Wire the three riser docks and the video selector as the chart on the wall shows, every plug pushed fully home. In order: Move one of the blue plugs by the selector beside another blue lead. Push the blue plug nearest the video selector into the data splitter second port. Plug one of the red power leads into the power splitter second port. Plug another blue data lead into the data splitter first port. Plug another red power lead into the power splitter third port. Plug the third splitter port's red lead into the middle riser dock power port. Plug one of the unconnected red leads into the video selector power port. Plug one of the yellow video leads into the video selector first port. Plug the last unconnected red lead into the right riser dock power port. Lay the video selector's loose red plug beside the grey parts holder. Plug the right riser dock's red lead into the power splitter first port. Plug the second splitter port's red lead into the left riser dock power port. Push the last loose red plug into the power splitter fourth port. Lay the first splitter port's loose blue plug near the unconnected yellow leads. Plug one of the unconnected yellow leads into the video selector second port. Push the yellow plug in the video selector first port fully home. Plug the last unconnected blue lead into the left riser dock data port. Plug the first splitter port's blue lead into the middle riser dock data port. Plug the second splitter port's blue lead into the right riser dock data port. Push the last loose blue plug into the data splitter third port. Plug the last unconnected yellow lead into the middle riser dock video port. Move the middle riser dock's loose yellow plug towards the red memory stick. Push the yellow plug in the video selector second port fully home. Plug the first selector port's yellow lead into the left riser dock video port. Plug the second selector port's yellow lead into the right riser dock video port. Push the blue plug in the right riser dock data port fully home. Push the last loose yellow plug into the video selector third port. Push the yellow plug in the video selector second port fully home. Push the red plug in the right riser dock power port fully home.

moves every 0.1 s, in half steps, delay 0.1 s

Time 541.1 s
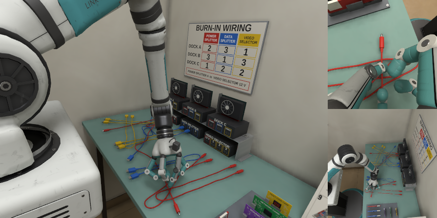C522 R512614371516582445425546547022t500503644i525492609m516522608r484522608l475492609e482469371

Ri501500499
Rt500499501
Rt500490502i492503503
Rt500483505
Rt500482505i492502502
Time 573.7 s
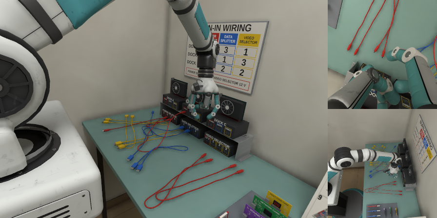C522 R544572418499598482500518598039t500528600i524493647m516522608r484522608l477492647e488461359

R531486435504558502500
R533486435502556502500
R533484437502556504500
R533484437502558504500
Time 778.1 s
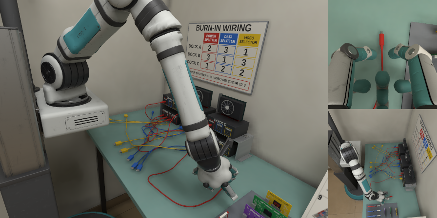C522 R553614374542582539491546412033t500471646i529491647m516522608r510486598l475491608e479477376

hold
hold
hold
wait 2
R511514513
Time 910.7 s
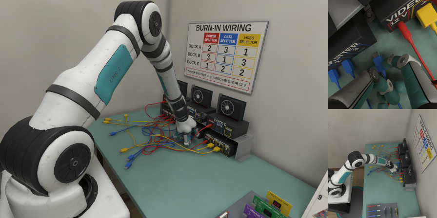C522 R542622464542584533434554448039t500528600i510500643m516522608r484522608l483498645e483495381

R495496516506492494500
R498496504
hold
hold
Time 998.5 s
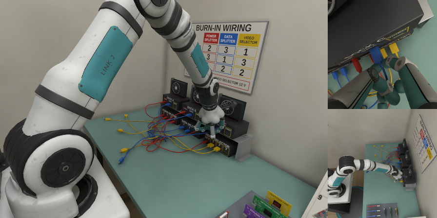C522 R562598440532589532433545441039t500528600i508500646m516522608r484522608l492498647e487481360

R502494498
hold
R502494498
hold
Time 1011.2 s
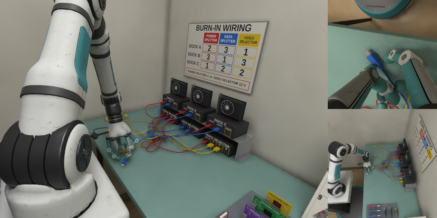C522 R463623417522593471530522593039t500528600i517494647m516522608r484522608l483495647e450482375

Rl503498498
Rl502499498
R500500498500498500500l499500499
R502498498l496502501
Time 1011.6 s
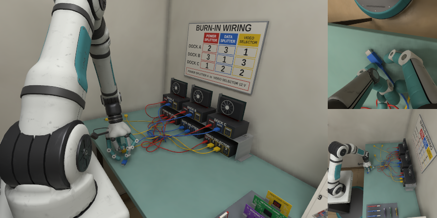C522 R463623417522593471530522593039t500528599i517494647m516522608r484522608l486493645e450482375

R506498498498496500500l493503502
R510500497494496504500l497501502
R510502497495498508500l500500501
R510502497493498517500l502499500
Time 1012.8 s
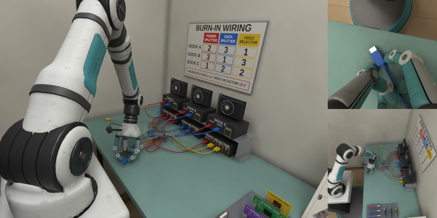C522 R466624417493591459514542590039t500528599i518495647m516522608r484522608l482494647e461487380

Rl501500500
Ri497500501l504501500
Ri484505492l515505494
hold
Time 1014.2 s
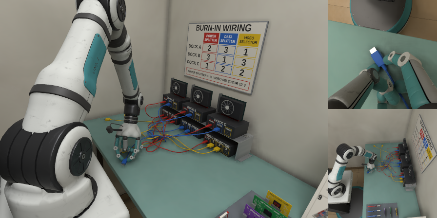C522 R466624417493591458514542589039t500528600i515496646m516522608r484522608l487496646e461487380

R500480496
R500464496
R500456496
R500468498
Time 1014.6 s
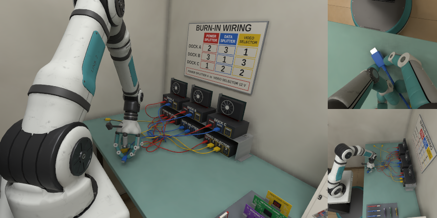C522 R467618416493591459514542590039t500528599i514497646m516522608r484522608l486497646e460484376

hold
hold
hold
R502472498500494500500
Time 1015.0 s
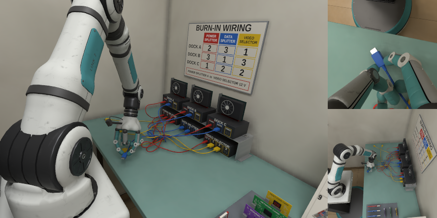C522 R467617417493591459514542590039t500528600i514497646m516522608r484522608l486497646e460483376

R508448499498486500500
R516450505498468500500
R527464508498452500500
R531472510498444498500
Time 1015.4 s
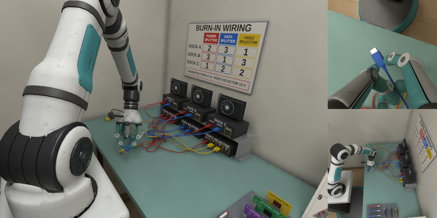C522 R470607418502590457494543590039t500528599i514498646m516522608r484522608l486497646e458480372

R531476510500442498500
R533478507498442498500
R535478507498444498500
R537478509500444498500
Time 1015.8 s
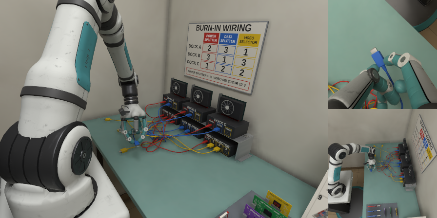C522 R479602420521590461456544578039t500528600i514498646m516522608r484522608l486497646e457478369

R537478509500442498500
R539478509498442498500
R543478509498444498500
R547478510500444498500
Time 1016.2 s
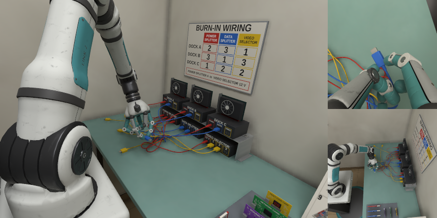C522 R488598423536589473428545552039t500528599i514498646m516522608r484522608l486497646e456475363

R549480514500442498500
R551480516500444498500
R556482520502444498500
R560484523502442498500
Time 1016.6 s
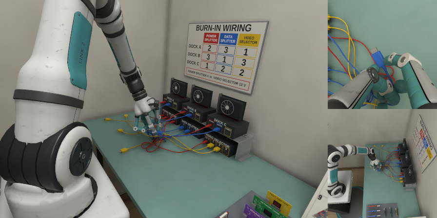C522 R500594428545589491413546517039t500528600i514498646m516522608r484522608l486497646e458472357

R562484527502442498500
R567488533502444498500
R571492538502446500500
R574500550502444498500
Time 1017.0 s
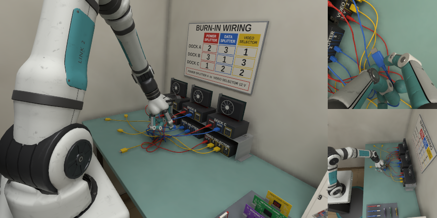C522 R515592436545589511414546479039t500528599i514498646m516522608r484522608l486497646e462471354

R577508560502444496500
R576526570502454496500
R572544575502466498500
R562566569502482498500
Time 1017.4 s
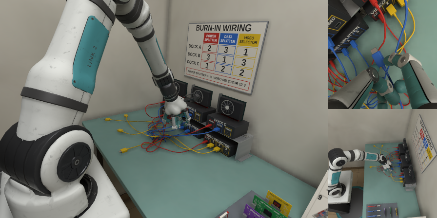C522 R531598451540588526427548450039t500528600i514498646m516522608r484522608l486497646e472478364

R549582560
R530588550
R517584539
R506564530
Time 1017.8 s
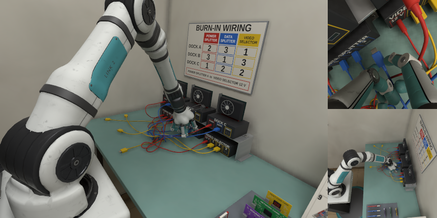C522 R539616463540588527429548449039t500528600i514498646m516522608r484522608l486497646e480492379

R498540522
R495518512
hold
hold
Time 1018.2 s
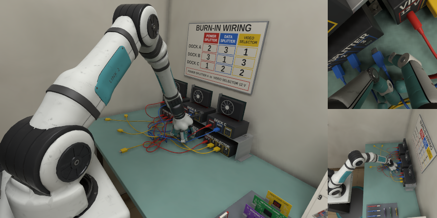C522 R539622466540588527429548449039t500528599i514498646m516522608r484522608l486497646e481496383

R500500498
R502500500502500500500
R506496504502498502500
R510494505504496502500
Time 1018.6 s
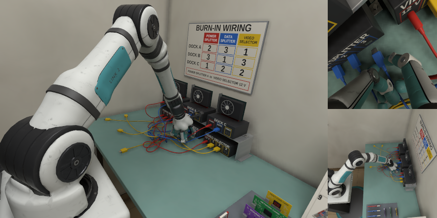C522 R540622467539588528429548449039t500528600i514498646m516522608r484522608l486497646e482496383

R510494505504496500500
R510496503
R508498503
R508498503
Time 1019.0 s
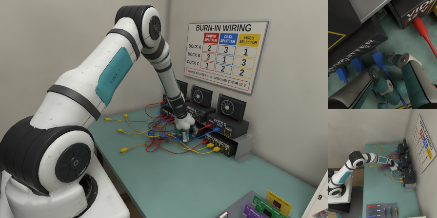C522 R542621468538587530430549448039t500528599i514498646m516522608r484522608l486497646e483497383

R508496503
R506496502
R504498502
hold
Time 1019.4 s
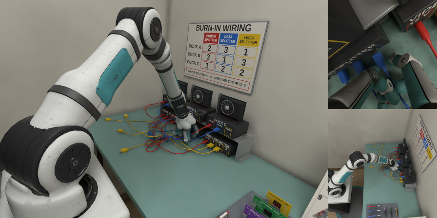C522 R543621469538587530430549448039t500528600i514499646m516522608r484522608l486499646e484498383

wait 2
R504498500
R506498502
R506498502
R506498504
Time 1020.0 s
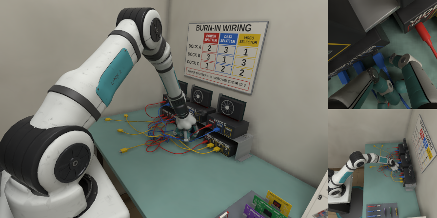C522 R543621469538587530430549448039t500528599i514500646m516522608r484522608l486500646e484498383

R508498505
R508496505
hold
hold
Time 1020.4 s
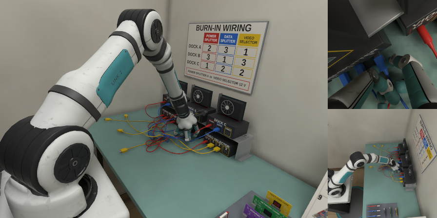C522 R544621470538587530430549448039t500528600i514501645m516522608r484522608l486500646e484499384

hold
R504498500
hold
hold
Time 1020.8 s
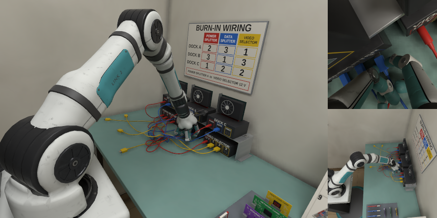C522 R544621470539587530430549448039t500528599i514501645m516522608r484522608l486500646e484499384

hold
hold
hold
hold
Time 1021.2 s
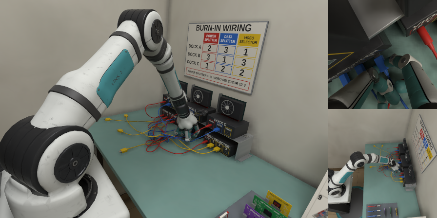C522 R544621470538587530430549448039t500528600i513501645m516522608r484522608l486500646e484499384

hold
hold
hold
hold
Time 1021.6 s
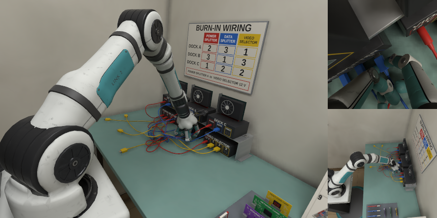C522 R545621470538587530430549448039t500528599i513500645m516522608r484522608l486500646e484499384

hold
hold
hold
hold
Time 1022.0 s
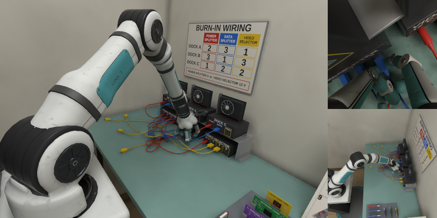C522 R545621470539587530430549448039t500528600i513500645m516522608r484522608l486500646e485499384

hold
Ri489499497l510499498
Ri480501488l520502488
hold
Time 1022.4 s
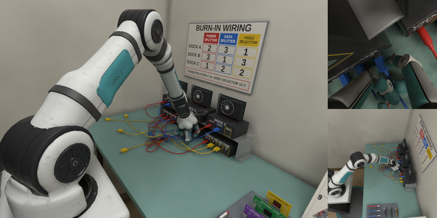C522 R545621470539587530430549448039t500528599i513501646m516522608r484522608l485500647e484499384

hold
Ri481499488l520500487
hold
Rl520500488
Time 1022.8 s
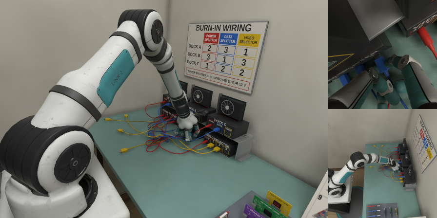C522 R545621470539587530430549448039t500528599i513501645m516522608r484522608l486501646e485499384

hold
hold
R500498500
R500498502502500498500
R502498502504500496500
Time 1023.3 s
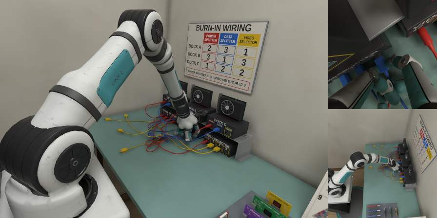C522 R545621470539587531430550448039t500528599i513502645m516522608r484522608l486501646e484499384

R504498504504500496500
R504498504
R504496504502500498500
hold
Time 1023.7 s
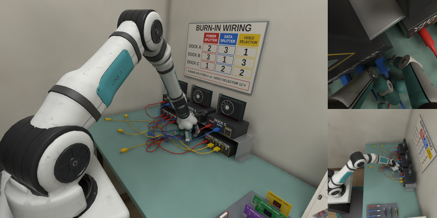C522 R545621471541585532431552449039t500528600i512503644m516522608r484522608l485502646e484499384

R504498504502500498500
hold
R504498502
hold
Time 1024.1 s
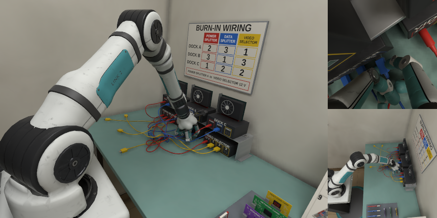C522 R545621471541585533431553450039t500528600i512504644m516522608r484522608l485503645e484499384

hold
R504496502502500496500
R506496502504500494500
R506498502506500494500
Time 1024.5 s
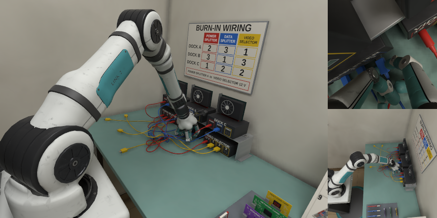C522 R546621471543584533433554450039t500528599i512504644m516522608r484522608l485503645e484499384

R506498502506500494500
R508498503
R508498503504500496500
hold
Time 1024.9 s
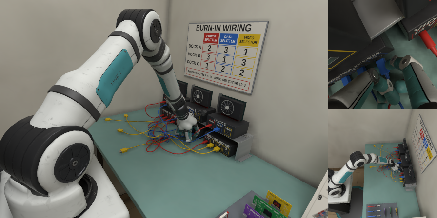C522 R546621471546582535434558451039t500528600i512505643m516522608r484522608l485504645e484499384

hold
hold
R504496502
R502496500
hold
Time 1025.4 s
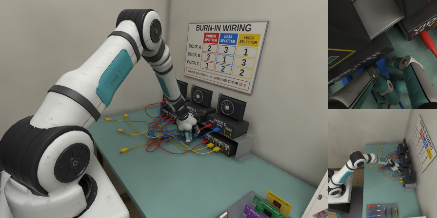C522 R546621471546581536435558452039t500528599i512505643m516522608r484522608l485504645e484499384

R504498500
hold
hold
Ri509497500l491497500
hold
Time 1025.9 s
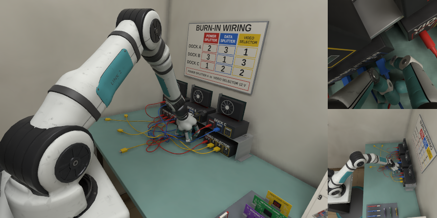C522 R546621471546581536435558452039t500528600i513505643m516522608r484522608l485504645e484499384

Ri509497500l491497500
Ri509495500l493496501
Ri503494502l500495501
Ri499494503l503495502
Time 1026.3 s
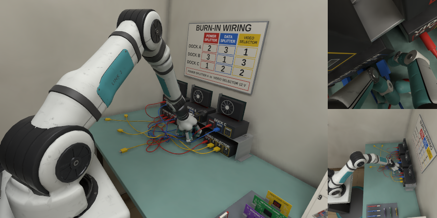C522 R546621471546581536435558452039t500528599i523500643m516522608r484522608l476499645e484499384

Ri497496503l504496501
Ri497498502l503498501
Rl502499500
Ri498499500
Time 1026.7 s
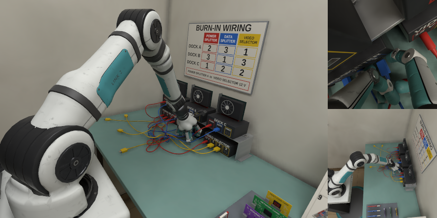C522 R546621471546581536435558452039t500528600i521494647m516522608r484522608l480494647e484499384

Rl501499500
hold
R500498496
R496500494
R491500493500502500500
R489500491
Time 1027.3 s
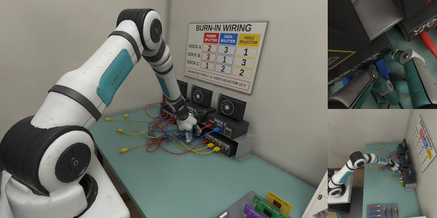C522 R546621471546581536435558452039t500528599i520494647m516522608r484522608l481494647e483498384

R489500491500502500500
R489502491
R487502493500502500500
R487500493
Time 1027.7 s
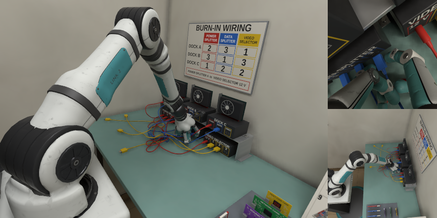C522 R543622469547581535434558453039t500528600i520494647m516522608r484522608l481494647e482498384

R489500491500502500500
R489500491
R489500493500502502500
R494500494
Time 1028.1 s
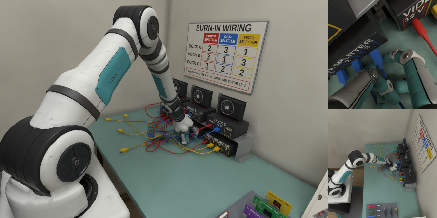C522 R541622468547582534433558453039t500528600i520494647m516522608r484522608l481494647e481497383

R498500496500502500500
hold
hold
hold
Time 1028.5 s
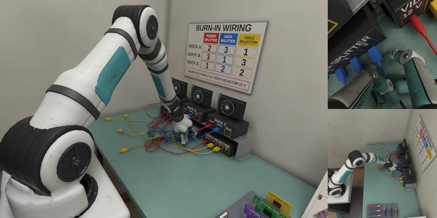C522 R540622468547582533433557453039t500528600i520494647m516522608r484522608l481494647e481497383

R500496500
hold
R500498498
hold
hold
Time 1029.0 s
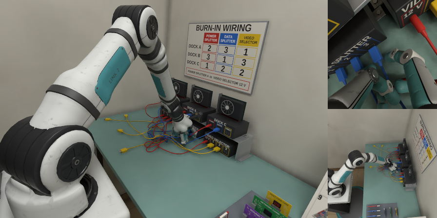C522 R541622468547582533433557453039t500528599i520494647m516522608r484522608l481494647e481497383

hold
Ri491503500l509503500
hold
Ri491503499l510503499
Ri490503497l510503497
